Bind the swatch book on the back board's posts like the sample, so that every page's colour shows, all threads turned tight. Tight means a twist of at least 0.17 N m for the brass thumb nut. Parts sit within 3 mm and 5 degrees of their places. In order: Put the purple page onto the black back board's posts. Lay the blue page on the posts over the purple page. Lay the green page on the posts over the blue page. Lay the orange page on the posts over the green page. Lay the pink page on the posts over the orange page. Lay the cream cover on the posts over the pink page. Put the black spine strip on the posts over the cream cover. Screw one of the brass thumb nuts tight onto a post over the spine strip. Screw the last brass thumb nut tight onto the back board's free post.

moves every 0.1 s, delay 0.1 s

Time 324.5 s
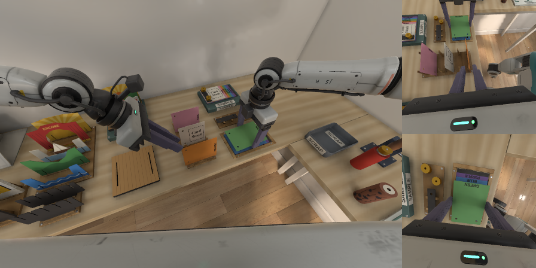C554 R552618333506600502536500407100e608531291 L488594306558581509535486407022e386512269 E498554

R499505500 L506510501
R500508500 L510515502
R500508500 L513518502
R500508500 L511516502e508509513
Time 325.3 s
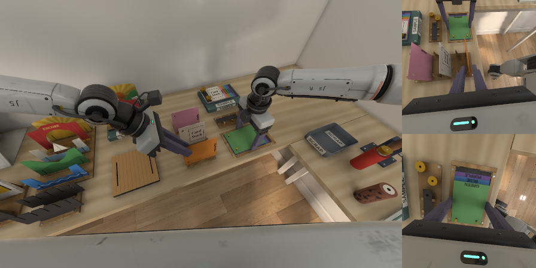C554 R552624333506600502536500407100e608534292 L495603308558581509535486407022e392517277 E498554

R500501500500501500500
hold
hold
R501500500500500500522 L500500500500500500478
hold
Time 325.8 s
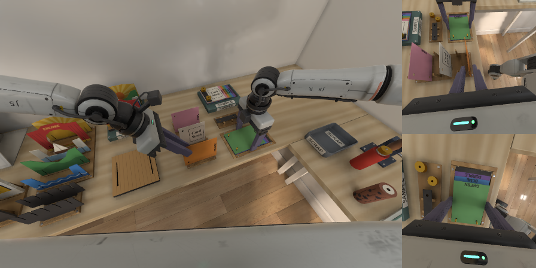C554 R552624333505600502535500406100e608534292 L495603308558581509535486407022e392516277 E498554

R500500500
hold
hold
hold
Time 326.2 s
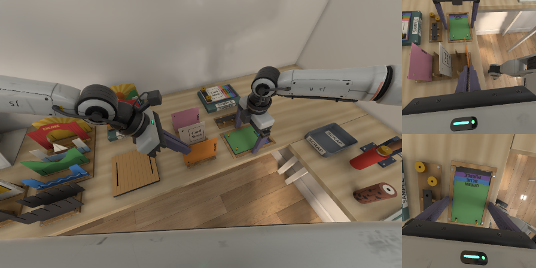C554 R552624333505600502535500406122e608534292 L495603308558581509535486407001e392516277 E498554

R500497500501500501500 L500496501
R499492500502499501500 L500489502
R497483502505499503500 L500478504
R495473504508498505500 L500466506498499499500
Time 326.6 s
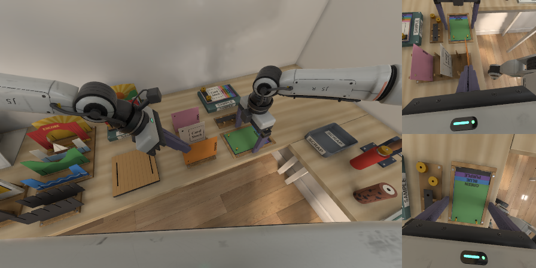C554 R552622333505600504535502407122e609533291 L495601308558581509535486407001e392516276 E498554

R491466505511497506500 L501457510496499498500
R487465506512497507500 L503452513493499497500
R485465506513497507500 L504458519490498495500
R484466507513497507500 L504471526487497494500
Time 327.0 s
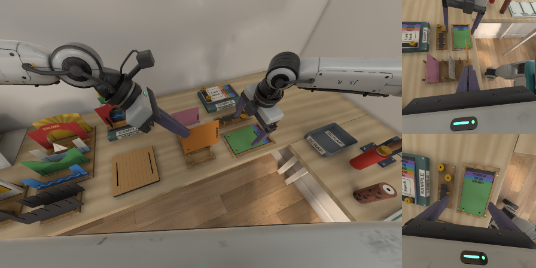C554 R548609335495598519538520410122e615529286 L495583312560580505536479409001e390513274 E498554

R484466507513497508500 L504485531485497493500
R484466507513496508500e510491489 L503496533484497492500e517516520
R484467508513496507500 L503502533484496492500
R485471509513497507500 L502503534484496492500
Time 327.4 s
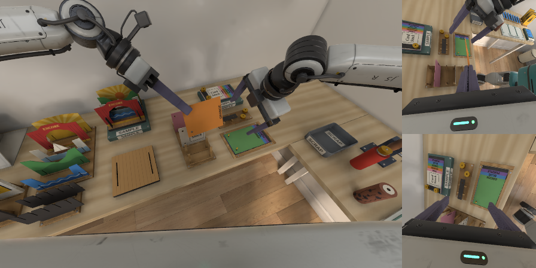C554 R541593338483591539539542418122e620525281 L497574325568573490536456418001e396518281 E498554

R487476511513497508500 L507503535485496493500
R488482512512497507500 L516504535485496493500
R491489510510498506500 L527505529488496494500
R494494508506498504500 L537506521492497496500
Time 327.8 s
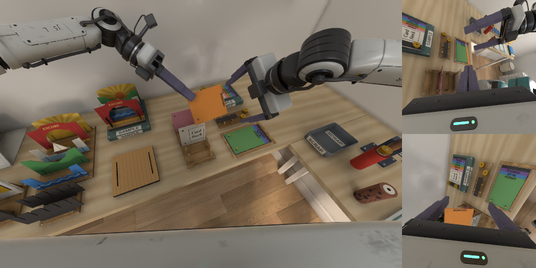C554 R535582343472579554537561430122e623525278 L501575340576561477533433433001e410527291 E498554

R497497504503499502500 L537505514495498498500
R500499502 L527504508
L514502505499499499500
L505500503
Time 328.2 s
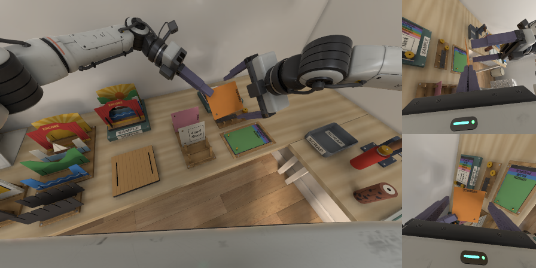C554 R533580345468574559536567435122e624526277 L515578346579555473532426441001e426533298 E498554

R500500500 L501501501500499500500
hold
L499500500
hold
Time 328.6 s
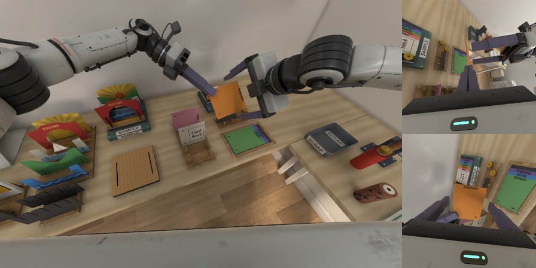C554 R533580345468575559536567435122e624526277 L516578346580555474532425442001e428533298 E498554

hold
R498504503
R496508506
R496509507
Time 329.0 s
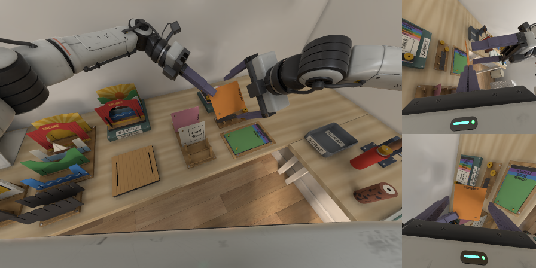C554 R533581346468574559536567435122e624526278 L516578346580555474532425442001e427533298 E498554

R497508507
R498505504
R499502501
hold
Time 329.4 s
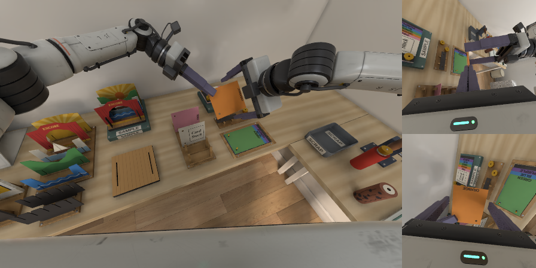C554 R532584348468575559536567434122e622528280 L516578346580555474532425442001e427533298 E498554

R500500500500500500475
hold
hold
hold
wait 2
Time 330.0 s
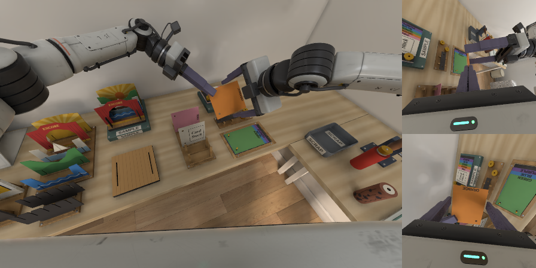C554 R532584348468575559536567435100e622528280 L516578346580555474532425442001e427533298 E498554

hold
hold
R500500500500500500497 L500500500500500500521
hold
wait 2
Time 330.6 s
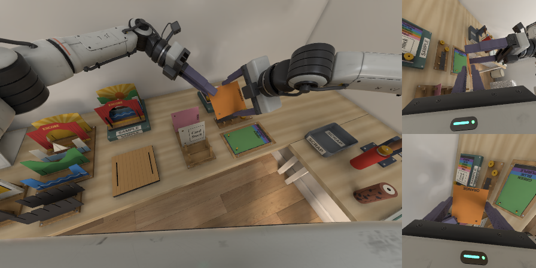C554 R532584348468575559536567435100e622528280 L516578346580555474532425442022e427533298 E498554

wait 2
R501502499499500499500 L496498501
R503505498497501498500 L490494503501500500500
R507510495493502497500 L480494504504501502500
R512517492489502494500 L468498502509502504500
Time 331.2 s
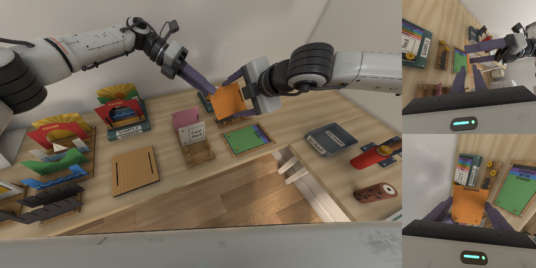C554 R532585348470576557536565433100e621528280 L514577347580555474532426441022e426533298 E498554

R515521490487503492500e493494506 L462504499513503506500e467483488
R516523488486504492500e492494507 L461510496515503507500
R517523487485504492500 L464513495516504508500
R518524487485503491500 L464515496517504508500
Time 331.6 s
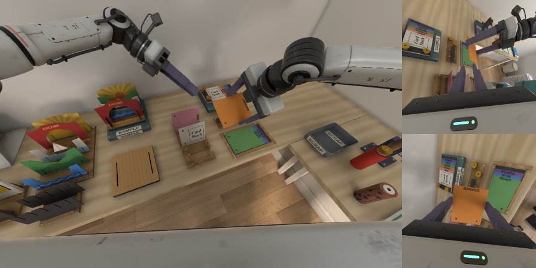C554 R538594344480588543538547421100e619526283 L499578347574565483535441428022e413527293 E498554

R517524487485503491500 L464514496517504508500
R517523487485504491500 L464513496517504508500
R517523487485504491500 L467514496516504508500
R516523487485504492500 L470517497515503508500
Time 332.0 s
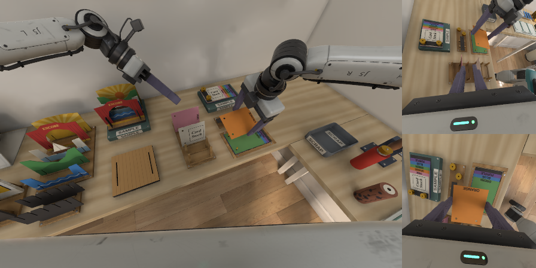C554 R546604338494597522538522410100e614526287 L483584345565576498536466413022e399523284 E498554

R513523489488503493500 L480518499512502506500
R509522493492502495500 L495518500506502503500
R505519497496501498500 L503514500502501501500
R502513500
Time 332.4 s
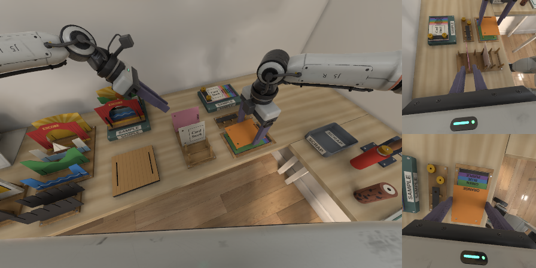C554 R552614333505600503535501406100e609530291 L475592345558581509535485407022e392524279 E498554

R500506500 L501501500
hold
hold
hold
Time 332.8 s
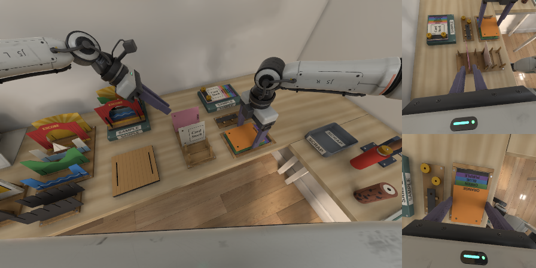C554 R552618333505600502535500406100e609531291 L476594345558581510535486407022e392524279 E498554

R500503500 L503504500
R500507501 L506509501
R500510501 L510515502
R500509501 L513518502
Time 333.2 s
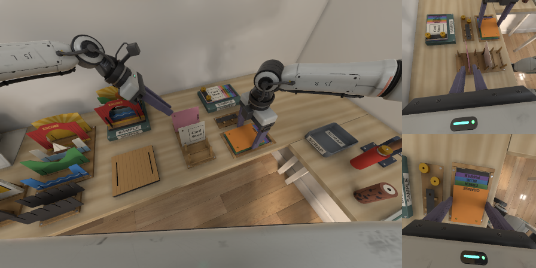C554 R552620333505600502535500406100e609532291 L478596345558581509535486407022e393525280 E498554

R500508500 L511517502e509502508
R500506500 L508512502e507501506
L504505501
hold
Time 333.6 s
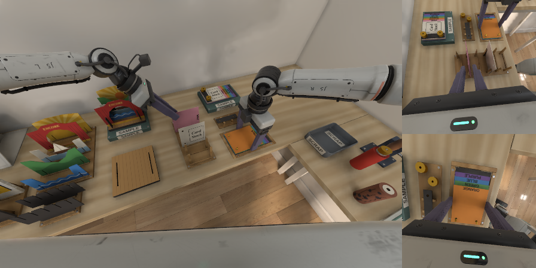C554 R552624333505600502535500406100e608534292 L482603346558581509535486407022e397527283 E498554

hold
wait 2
R500500500500499500522 L500500500500500500478
hold
hold
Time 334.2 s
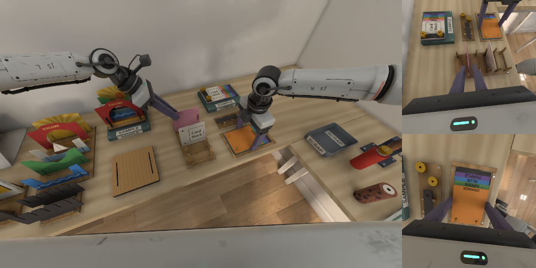C554 R552623333505600502536500407100e608534292 L482603346558581509535486407022e397527283 E498554

hold
hold
hold
R499497500501500500500 L500497500
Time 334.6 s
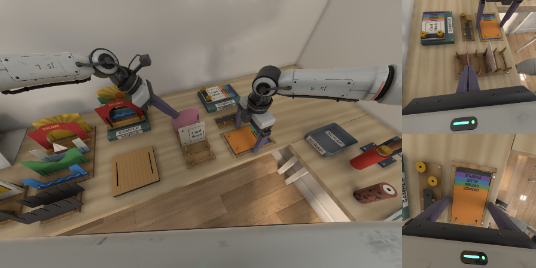C554 R552623333505600502536500407122e608534292 L482603346558581509535486407001e397527283 E498554

R499492500502500501500 L499490501
R498483502505499503500 L500479503
R495473504508498504500 L501467506498500500500
R491467505511498506500e515484488 L502457509496499499500
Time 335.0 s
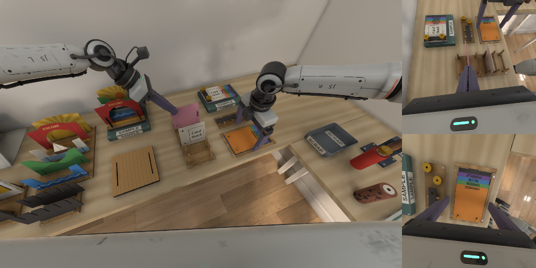C554 R551618334502600508537507407122e610532290 L482596346558581509535485408001e397526283 E498554

R487465506512497507500 L503452510494498497500
R485466506513497507500 L508457507491498495500
R484466506513497508500 L514470502487498494500
R484466507513497508500 L519484496485497493500
